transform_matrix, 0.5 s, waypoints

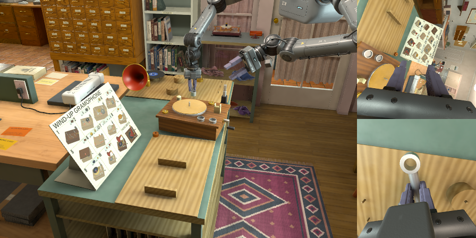R 515 -237 63, 0 0 -100, 99 -17 0, 17. L 506 256 344, 88 2 -47, 47 -7 88, 43. Base. Camera 1021 1378 798, -22 -85 -49, -97 26 -1
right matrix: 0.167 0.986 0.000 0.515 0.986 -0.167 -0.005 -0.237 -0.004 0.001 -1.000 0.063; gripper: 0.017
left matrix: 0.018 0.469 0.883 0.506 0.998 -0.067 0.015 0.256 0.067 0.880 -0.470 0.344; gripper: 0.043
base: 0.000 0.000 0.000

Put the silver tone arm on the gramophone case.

right matrix: -0.499 0.867 -0.004 0.499 0.867 0.499 -0.002 -0.160 0.000 -0.004 -1.000 0.115; gripper: 0.000
left matrix: 0.018 0.469 0.883 0.506 0.998 -0.067 0.015 0.256 0.067 0.881 -0.469 0.344
